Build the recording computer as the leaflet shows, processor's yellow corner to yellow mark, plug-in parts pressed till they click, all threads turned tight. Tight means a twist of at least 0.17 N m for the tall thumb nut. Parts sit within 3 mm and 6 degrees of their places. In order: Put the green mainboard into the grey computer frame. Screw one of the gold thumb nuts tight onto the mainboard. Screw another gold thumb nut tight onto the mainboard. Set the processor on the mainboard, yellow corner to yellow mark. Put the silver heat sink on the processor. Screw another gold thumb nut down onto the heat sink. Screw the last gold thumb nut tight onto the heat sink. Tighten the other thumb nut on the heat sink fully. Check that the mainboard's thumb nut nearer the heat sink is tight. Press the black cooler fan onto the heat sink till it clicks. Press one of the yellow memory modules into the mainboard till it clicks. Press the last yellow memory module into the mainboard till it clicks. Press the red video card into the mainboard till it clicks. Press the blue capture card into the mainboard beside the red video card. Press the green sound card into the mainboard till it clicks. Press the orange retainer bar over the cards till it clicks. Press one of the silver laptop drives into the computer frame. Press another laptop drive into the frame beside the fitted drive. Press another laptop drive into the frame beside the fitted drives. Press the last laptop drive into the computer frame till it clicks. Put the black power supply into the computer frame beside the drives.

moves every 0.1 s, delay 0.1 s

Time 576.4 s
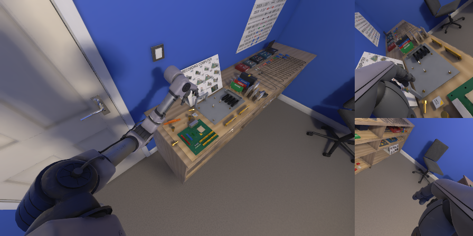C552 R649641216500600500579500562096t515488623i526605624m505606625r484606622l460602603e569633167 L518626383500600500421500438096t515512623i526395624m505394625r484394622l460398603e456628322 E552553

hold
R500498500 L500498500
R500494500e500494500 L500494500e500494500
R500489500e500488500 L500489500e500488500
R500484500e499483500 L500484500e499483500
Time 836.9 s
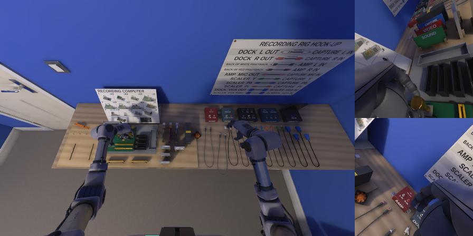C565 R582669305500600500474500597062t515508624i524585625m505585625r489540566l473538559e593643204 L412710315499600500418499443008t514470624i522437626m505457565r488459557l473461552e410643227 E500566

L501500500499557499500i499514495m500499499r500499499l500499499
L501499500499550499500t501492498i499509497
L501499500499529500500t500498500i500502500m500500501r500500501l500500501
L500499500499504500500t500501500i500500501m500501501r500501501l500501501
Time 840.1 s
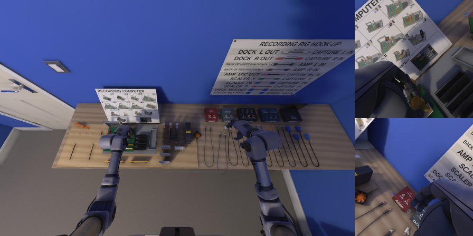C565 R582669305500600500474500597062t515508624i524585625m505585625r489540566l473538559e593643204 L412709314499600499474499403008t515470624i522437625m505456567r489460559l473462554e422650212 E500566

L500500501500556499500m500500497r500499498l500499498
L500500502499556499500
L500500502499557499500m500499498r500499499l500499498
L501499501499557498500
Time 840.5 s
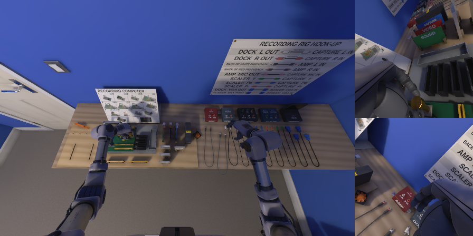C565 R582669305500600500474500597062t515508624i524585625m505585625r489540566l473538559e593643204 L412710314499600500412499452008t515470624i522437625m505456564r488459557l472461552e411644227 E500566

L501499501499557499500
L502499501499549499500t501491498i499509497r500499500
L502499501499530500500t500498500i500502500r500501500
L501499501499511500500t500501500i500499500r500501500l500500501
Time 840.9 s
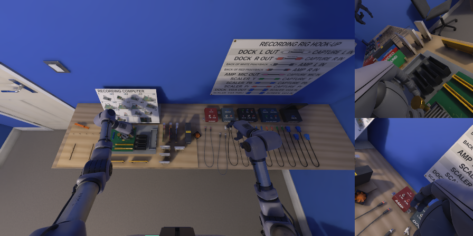C565 R582669305500600500474500597062t515508624i524585625m505585625r489540566l473538559e593643204 L413709315500600500403500523009t515470624i522436625m505455563r488458556l472460551e416635252 E500566

hold
Lt500501500i500499500
hold
Lt500503500i500497500
hold
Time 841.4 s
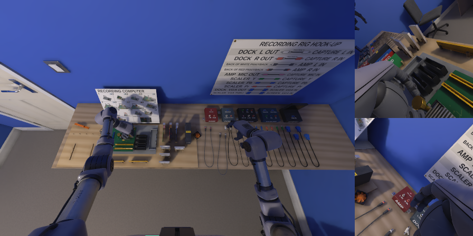C565 R582669305500600500474500597062t515508624i524585625m505585625r489540566l473538559e593643204 L413709315500600500404500527012t515472624i522434626m505455563r488459556l472460552e418633256 E500566

Li500498500m500501502r500500502l500501501
L500500500500493500500m500501505r500501505l500501504
L499501499500472500500t500501500m500500506r500501505l501502505
L498502498500454501500m500500506r500501506l500501505
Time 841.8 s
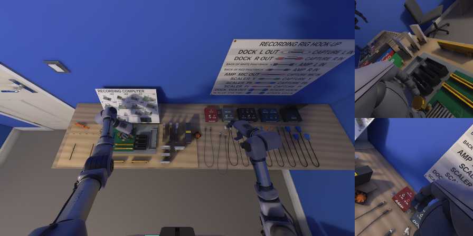C565 R582669305500600500474500597062t515508624i524585625m505585625r489540566l473538559e593643204 L413709315500600500403500524016t515474624i522432626m505456565r488459558l473461553e418633255 E500566

L498501497500446500500m500500505r500500505l500501504
L500500500501444499500m500501504
L499500500501445500500r500500502
L500500499502444500500m500500502
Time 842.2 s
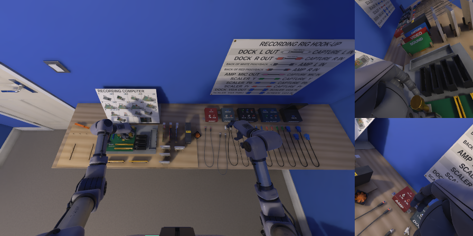C565 R582669305500600500474500597062t515508624i524585625m505585625r489540566l473538559e593643204 L412710314499600498412499453016t515475624i522432626m505456572r489460565l473462559e411642232 E500566

L500499499502444500500
L500499498502444500500
L501500499501444501500
L501500499501444501500
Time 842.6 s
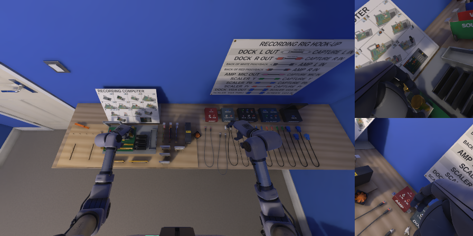C565 R582669305500600500474500597062t515508624i524585625m505585625r489540566l473538559e593643204 L411709314501600499473499404016t515475624i522432626m505456574r489460566l473462559e418648213 E500566

L502499500501444502500
L501500499501444502500
L502500500501444502500
L502499500500445502500t500498500i500503500
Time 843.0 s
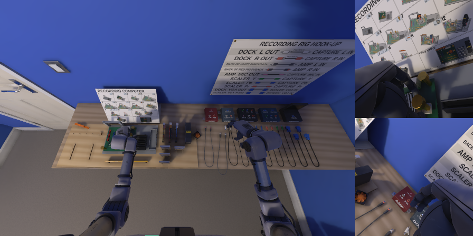C565 R582669305500600500474500597062t515508624i524585625m505585625r489540566l473538559e593643204 L412710313501600499551499414016t515475624i522432626m505456574r489460566l473462559e437652212 E500566

L502499500500445501500t500496500i499506500
L502499500500451502500t500496500
L501499501499471502500t500496500i500501499
L501500500499497501500t500496500
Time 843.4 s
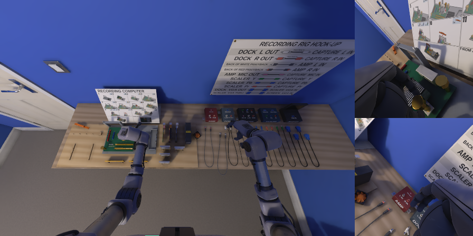C565 R582669305500600500474500597062t515508624i524585625m505585625r489540566l473538559e593643204 L412709313501600501597500474011t515472624i522435626m505456574r489460566l473462559e447650225 E500566

L499500500499525500500t501499500i500505499
L499501500499545500500t501494498i499511498m500500498r500500499l500500499
L498500500500554500500t501489497i499516496m500500497r500500497l500500497
L499500500500556499500t501486496i499516495m500500497
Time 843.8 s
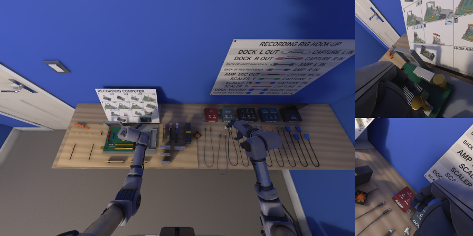C565 R582669305500600500474500597062t515508624i524585625m505585625r489540566l473538559e593643204 L412710313500600499587500450010t516471624i522436626m505456574r489460566l473462559e445651221 E500566

L499500500500556499500m500500497r500500497l500500498
L500500500501556499500t501487496m500500497r500500497l500500498
L500500500501557499500m500500497l500500498
L500500501500557499500m500500497r500500497l500500498
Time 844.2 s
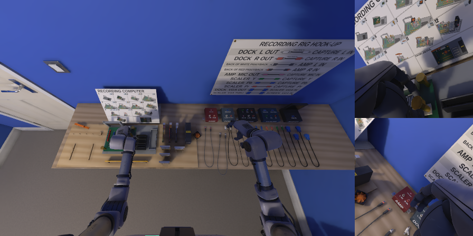C565 R582669305500600500474500597062t515508624i524585625m505585625r489540566l473538559e593643204 L412709314500600499524499403008t515470624i522437626m505456570r489460562l473462556e431651211 E500566

L500500501500556499500
L500500501500557499500m500500497r500499497l500499498
L500500500499557499500
L500500501499557499500m500500497r500499498l500499498
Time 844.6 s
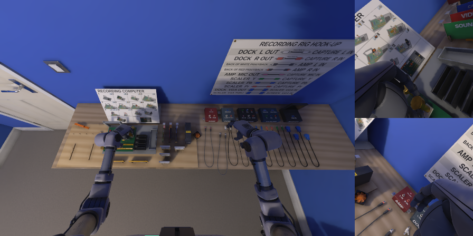C565 R582669305500600500474500597062t515508624i524585625m505585625r489540566l473538559e593643204 L412710314499600500447499415008t514470624i522437626m505456566r489460559l473462553e414647217 E500566

L501500500499557498500
L501500500499557499500
L501500500499556499500t503487497m500499499r500498499l500499499
L501499500499550499500t502492498i499510497r500499499
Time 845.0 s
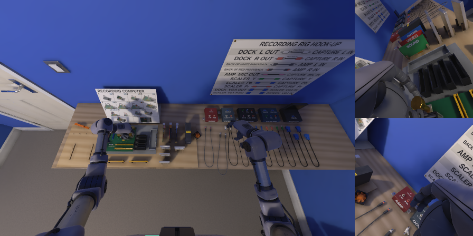C565 R582669305500600500474500597062t515508624i524585625m505585625r489540566l473538559e593643204 L412710314499600500405499470008t514470624i522437626m505456564r488459557l473461552e412640239 E500566

L501499500499531499500t501498500i500502500m500500501r500501500l500500501
L500499500499505500500t499500500i500499500m500501501l500501501
L499500500499475501500t499500500r500501501
L499501500500454501500t499500500i500499500
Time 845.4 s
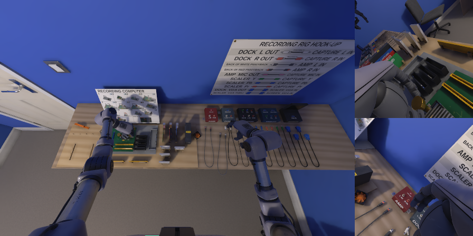C565 R582669305500600500474500597062t515508624i524585625m505585625r489540566l473538559e593643204 L413709315500600500403500523011t514472624i522436626m505456564r488459556l473461552e417633255 E500566

L499501498500445500500t500501500
L499500498501443500500t500504500i500497500
L499499499501445500500i500497499
L499500499501445499500i500497499
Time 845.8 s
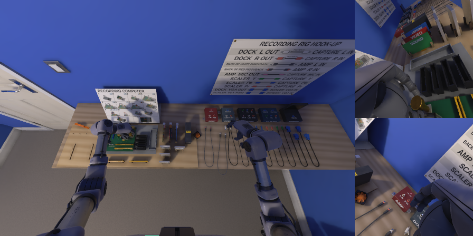C565 R582669305500600500474500597062t515508624i524585625m505585625r489540566l473538559e593643204 L412710314499600499412498453013t514473624i522434626m505456564r488459557l473461552e411642231 E500566

L500500499501444500500t501501500m500500504r500501504l500501503
L501500499501444501500m500500506r500501506l500501505
L501500499502445501500i500501500m500501507r500501506l500501505
L500500499502444501500i500501500m500500506r500500505l500500504
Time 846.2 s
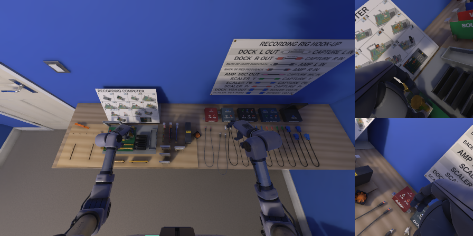C565 R582669305500600500474500597062t515508624i524585625m505585625r489540566l473538559e593643204 L412710314500600498473498404017t514475624i522431625m505456568r489460560l473462555e418649214 E500566

L501500499501443501500l500500503
L502500499500445502500
L502500499500444502500m500500501r500500501
L502499500500444502500t501498500i500501500
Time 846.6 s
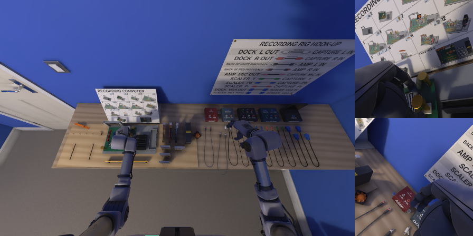C565 R582669305500600500474500597062t515508624i524585625m505585625r489540566l473538559e593643204 L412710313501600499542499409016t514475624i522432625m505457573r489460565l473463559e437652212 E500566

L502499500500443502500t501495500i500504500
L502499501500451502500
L501499500500471501500t500496500i500504500
L500500500499497501500t500496500i500499500
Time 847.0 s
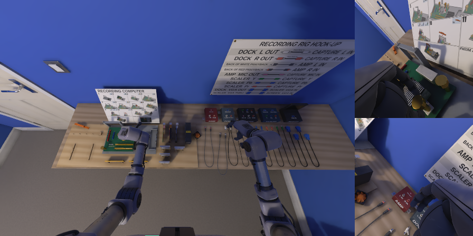C565 R582669305500600500474500597062t515508624i524585625m505585625r489540566l473538559e593643204 L412709313501600501597500474011t515471624i522434625m505457574r489460566l473463559e447650226 E500566

L499501500499525501500t500499500i500502500
L499501500499545500500t500494498i499507498m500500499r500500499l500500499
L498500499499555500500t501489496i499513496m500500497r500500497l500500497
L498500501500556500500t501487496i499514496
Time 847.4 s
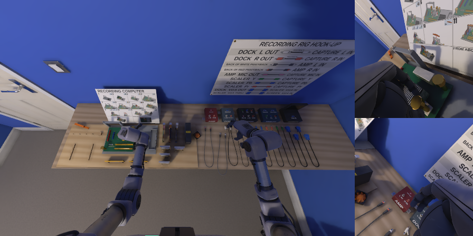C565 R582669305500600500474500597062t515508624i524585625m505585625r489540566l473538559e593643204 L412710313500600499587500450009t515470624i522435626m505457574r489460566l473463559e445651220 E500566

L499500501501557499500m500500497r500500497l500500497
L499499501501556499500m500500497r500500497l500500498
L500499501500556499500i499513496m500500497l500500498
L500500501500556499500m500500497r500500497l500500498
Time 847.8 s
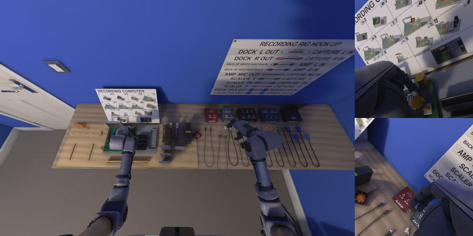C565 R582669305500600500474500597062t515508624i524585625m505585625r489540566l473538559e593643204 L412710313500600499533499406008t514469624i522436626m505457570r489460562l473462556e431651211 E500566

L500500502500557499500
L501500501500557499500m500500497r500499497l500499498
L501499501499557498500
L501499501499557498500t503487497m500500497r500499498l500499498
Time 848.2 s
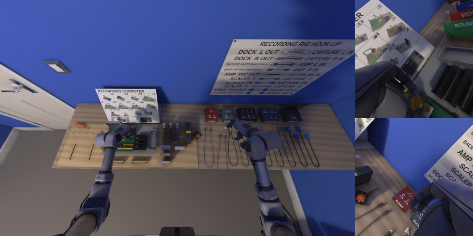C565 R582669305500600500474500597062t515508624i524585625m505585625r489540566l473538559e593643204 L412710314498600500456499410008t514469624i522436625m505457567r489460559l473462554e414647217 E500566

L502499501499556498500
L502499501499556499500
L502500500499557499500t503487496m500499499r500498499l500499499
L502499500499550499500t501491498i499509498r500499500l500499500
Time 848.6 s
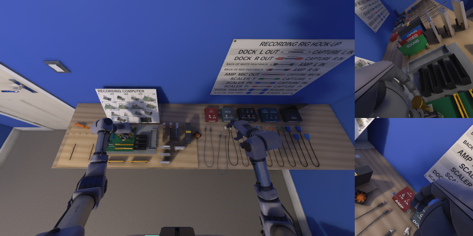C565 R582669305500600500474500597062t515508624i524585625m505585625r489540566l473538559e593643204 L412710315499600500402499480008t514469624i522436625m505456564r488459557l473461551e412640240 E500566

L502499499499530499500t500498500i500502500m500500501r500501500l500500501
L502499499499512500500t499501500i500500499m500501501l500501501
Li500499500r500501500l500501500
Lt500500499i500499500
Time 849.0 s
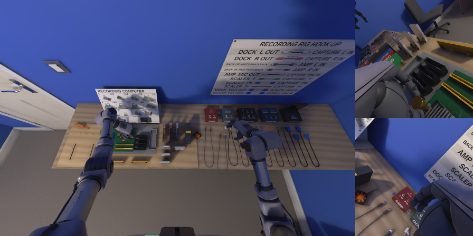C565 R582669305500600500474500597062t515508624i524585625m505585625r489540566l473538559e593643204 L413710315500600501403500526010t514471625i522436626m505456564r488459556l472461552e418633255 E500566

Lt500500499i500498500
Lt500503500i500497500
hold
L500500500500499500500t501502500
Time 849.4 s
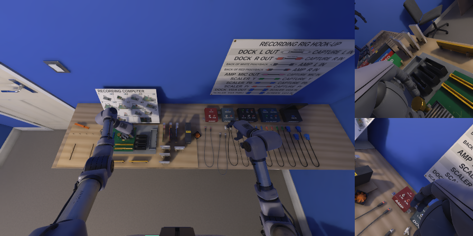C565 R582669305500600500474500597062t515508624i524585625m505585625r489540566l473538559e593643204 L413709314500600500404500527014t514474624i522433626m505457564r488459556l473462551e418633256 E500566

L499500501500484500500m500500503r500500503l500500503
L497501501500462500500t501501500m500500506r500501505l500501505
L496501498500448500500m500500506r500501506l500500506
L498500498501444499500m500500506r500501506l500501505
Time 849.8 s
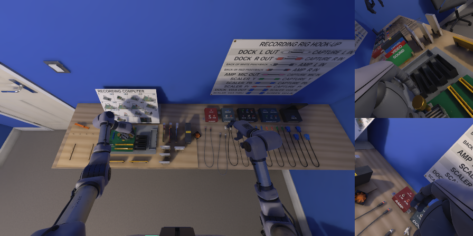C565 R582669305500600500474500597062t515508624i524585625m505585625r489540566l473538559e593643204 L412710315499600499400499492016t515475624i522432626m505457568r489460560l473462555e415637248 E500566

L500500499501443499500m500500504
L500500499501444499500m500500503r500500503
L500500498501444500500
L500500498501443500500
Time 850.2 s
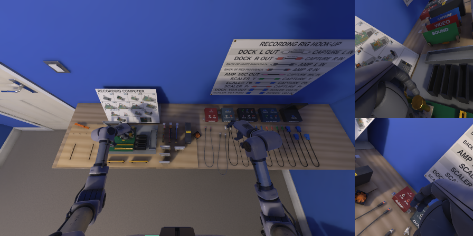C565 R582669305500600500474500597062t515508624i524585625m505585625r489540566l473538559e593643204 L412709314500600498437499422016t515476624i522432626m505457573r489460565l473463559e411644223 E500566

L500500499501444501500
L500500499501445501500
L501500498501444501500
L502500499501444502500
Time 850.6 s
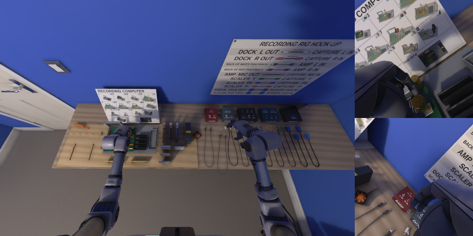C565 R582669305500600500474500597062t515508624i524585625m505585625r489540566l473538559e593643204 L411710314502600499512498401016t515476624i522432626m505457574r489460566l473463559e425650211 E500566

L502500499500444502500
L502499500500445502500t500499500i500501500
L502499500500444502500t500496500i500504500
L502500500500445502500t500495500i499505500
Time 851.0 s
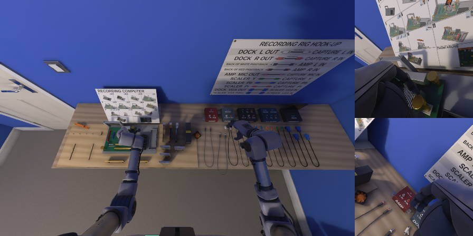C565 R582669305500600500474500597062t515508624i524585625m505585625r489540566l473538559e593643204 L412710313502600500580499441015t515475624i522432626m505457574r489460566l473463559e442652216 E500566

L502499500500460502500t500495500i499505500
L501499500t500496500i500500499
L500501500499512500500t501499500i500503499
L499501500499537500500t501494498i499509497m500500499r500499499l500499499
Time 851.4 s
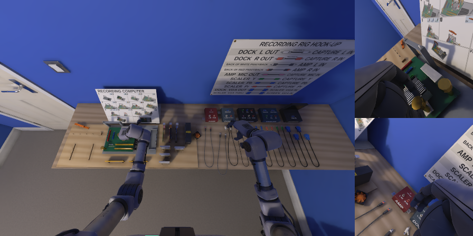C565 R582669305500600500474500597062t515508624i524585625m505585625r489540566l473538559e593643204 L412709313500600500598500480010t515471625i522435626m505457574r489460566l473463559e448650228 E500566

L498500500500551500500t501489497i499515496m500500497r500500497l500500498
L498500500500555500500t501486496i499515495l500500497
L498500500500556500500t500487496m500500497r500500497
L498500500501557499500m500500497r500500497l500500498
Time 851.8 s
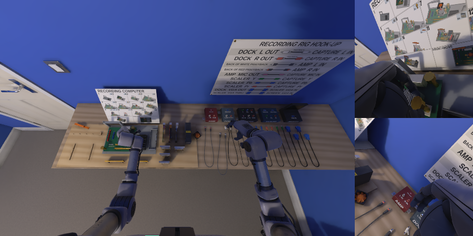C565 R582669305500600500474500597062t515508624i524585625m505585625r489540566l473538559e593643204 L412710314500600499560499420008t515470624i522437625m505457571r489460563l473463557e441652216 E500566

L499500500501556499500m500500497l500500498
L499500501501556499500m500500497r500500497l500500498
L499500501500556499500
L499500501500556499500i499513496m500500497r500499497l500499498
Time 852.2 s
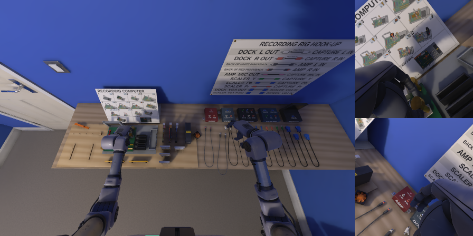C565 R582669305500600500474500597062t515508624i524585625m505585625r489540566l473538559e593643204 L412710314500600499494499400008t514470624i522437625m505457568r489460560l473463554e424650211 E500566

L499500501500556499500
L499499501500557499500
L500499501500557499500m500499498r500499499l500499499
L500500502500556499500
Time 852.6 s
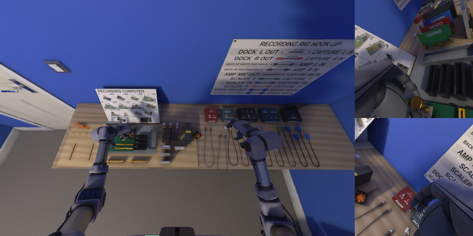C565 R582669305500600500474500597062t515508624i524585625m505585625r489540566l473538559e593643204 L412710314499600500418499443008t514470624i522437625m505457565r488459557l473462552e411644224 E500566

L501500502499556499500
L501499501499556499500t502489497i499513496m500499499r500499499l500499499
L501499501499541499500t501495499i500506499
L501499501499519500500t499500500i500500499m500500501r500501500l500501500
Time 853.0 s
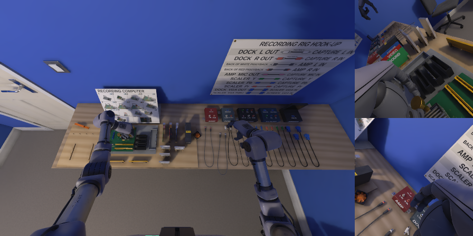C565 R582669305500600500474500597062t515508624i524585625m505585625r489540566l473538559e593643204 L412710314500600501401500510009t515470624i522437625m505455563r488458556l472461552e415636250 E500566

Lt499501500i500499500m500501501r500501501l500501501
hold
L500493500t500501500
L500483500t500502500i500499500
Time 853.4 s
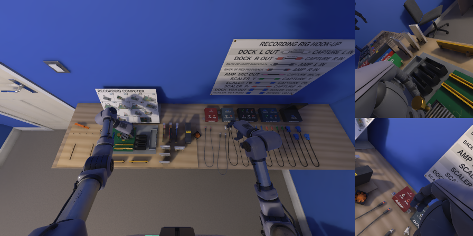C565 R582669305500600500474500597062t515508624i524585625m505585625r489540566l473538559e593643204 L413710315500600500404500527012t515472624i522435626m505456564r488459557l473461552e418633256 E500566

L500484499t499504500i500497500
Lt500503500i501496500m500501503r500501503l500501502
Lt500503500m500500506r500501505l500501505
Lm500501507r500501506
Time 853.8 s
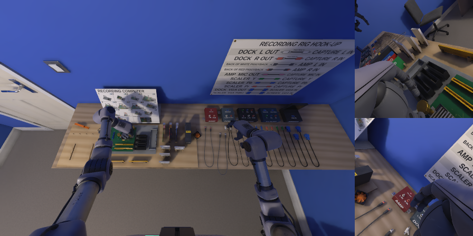C565 R582669305500600500474500597062t515508624i524585625m505585625r489540566l473538559e593643204 L413705314500600500404500527016t514475624i522432626m505457566r488459559l473462553e417634253 E500566

L500499501m500500506r500500505l500500504
Lm500500504r500500504l500500503
Lm500499503
L500500501
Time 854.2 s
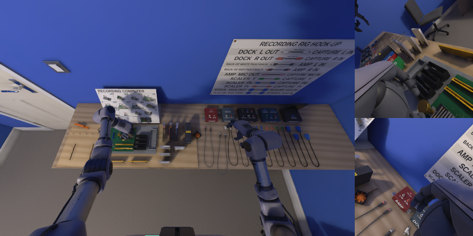C565 R582669305500600500474500597062t515508624i524585625m505585625r489540566l473538559e593643204 L413704315500600500404500527017t515476624i522431626m505457572r489460564l473462558e417634253 E500566

Lm500500501
hold
hold
Li500499500
L500500500t500506501i501492501m500500506
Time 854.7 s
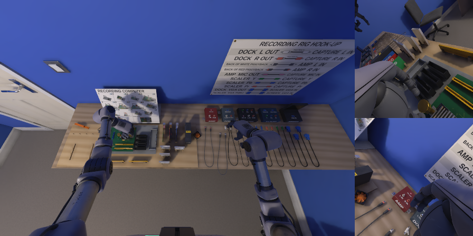C565 R582669305500600500474500597062t515508624i524585625m505585625r489540566l473538559e593643204 L413704315500600500404500527018t515477624i522431626m505457574r489460566l473462559e417634254 E500566

Lt500517502i502480502m500494525
Lt500528501i502474501m500470545
Lt501529498i502476498m500445542
Li502483497m500449523
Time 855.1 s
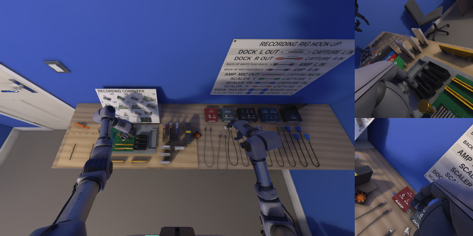C565 R582669305500600500474500597062t515508624i524585625m505585625r489540566l473538559e593643204 L413704315500600500404500527060t514499626i525406628m505441613r489460566l473462559e417634254 E500566

Lm500466505
Lt500503499m500485499
hold
Lm500498500
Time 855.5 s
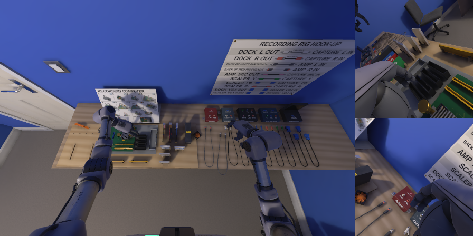C565 R582669305500600500474500597062t515508624i524585625m505585625r489540566l473538559e593643204 L413704315500600500404500527096t515512623i526395624m505395625r489460566l473462559e417634254 E500566

hold
hold
L499500498500480500500t500494501i499506501m500502500
L498500496500460500500t500490501i499510501m500505500
L498501494500452500500t500488501i499512501m500509500
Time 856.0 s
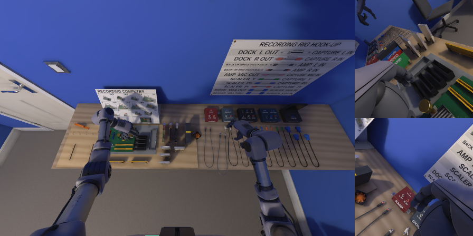C565 R582669305500600500474500597062t515508624i524585625m505585625r489540566l473538559e593643204 L412704315500600500400500508096t515509624i526398625m505395625r489460566l473462559e415636250 E500566

L500500498501452500500t500489500i499510500m500510500
L501500500501451500500t500489500i499510500m500511500
L500500499501450499500t500489500i499510500m500511500
L501500500501450499500t500489500i499511500m500511500
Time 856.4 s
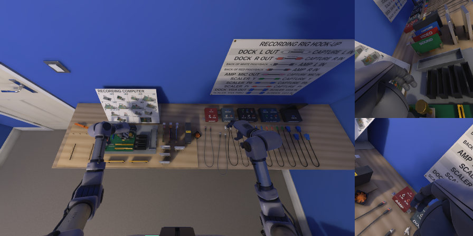C565 R582669305500600500474500597062t515508624i524585625m505585625r489540566l473538559e593643204 L412704314499600499419499441069t515494624i524412625m505408625r489460566l473462559e409643228 E500566

L501500500501451500500t500489500i499511500m500511500
L501500501501451501500t500489500i499511500m500511500
L501499500502451501500t500491500i500505500m500511500
L501499500501451501500t500498500i500505500m500505500
